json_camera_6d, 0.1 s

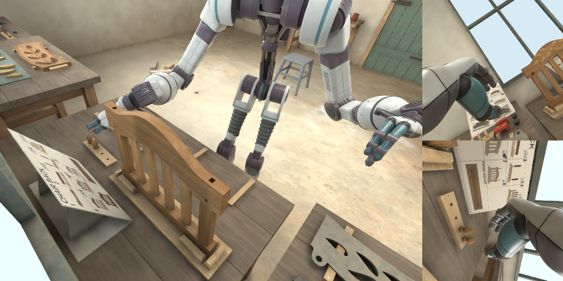R -476 -71 971, -74 16 66, -50 52 -69, 44, tips 21 26 153, 34 90 155, 9 91 155. L 446 43 621, -63 78 -1, 44 36 82, 51, tips 21 -22 153, 33 -94 154, 9 -94 155. Base. Camera 1465, 7 -76 -65
{"right": {"position": [-0.476, -0.071, 0.971], "rotation": [0.453, 0.841, 0.297, -0.503, 0.516, -0.693], "gripper": 0.044, "thumb": [0.021, 0.026, 0.153], "index": [0.034, 0.090, 0.155], "middle": [0.009, 0.091, 0.155]}, "left": {"position": [0.446, 0.043, 0.621], "rotation": [-0.640, -0.516, 0.569, 0.438, 0.363, 0.822], "gripper": 0.051, "thumb": [0.021, -0.022, 0.153], "index": [0.033, -0.094, 0.154], "middle": [0.009, -0.094, 0.155]}, "base": [0.000, 0.000, 0.000]}

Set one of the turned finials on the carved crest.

{"right": {"position": [-0.529, -0.076, 0.987], "rotation": [0.437, 0.869, 0.232, -0.610, 0.476, -0.634], "gripper": 0.044, "thumb": [0.021, 0.026, 0.153], "index": [0.034, 0.089, 0.155], "middle": [0.009, 0.091, 0.155]}, "left": {"position": [0.446, 0.043, 0.621], "rotation": [-0.640, -0.517, 0.568, 0.438, 0.362, 0.823], "gripper": 0.051, "thumb": [0.021, -0.022, 0.153], "index": [0.033, -0.094, 0.154], "middle": [0.009, -0.094, 0.154]}, "base": [0.000, 0.000, 0.000]}
